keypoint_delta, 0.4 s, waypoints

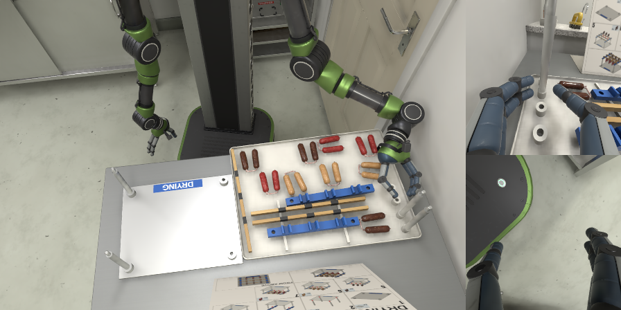R -419 1407 886, -12 99 -12, -68 -17 -71, 126, tips 0 -75 146, 12 74 147, -12 74 147. L 433 966 417, 11 26 -96, -99 0 -11, 30, tips 0 24 146, 12 -23 147, -12 -23 147. Base. Camera 1820, -5 87 50, 100 6 0

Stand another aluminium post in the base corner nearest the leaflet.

R500500500500500500500500500t500500500i500500500m500500500 L500512475505500501496500500t500500500i500500500m500500500 B500500500
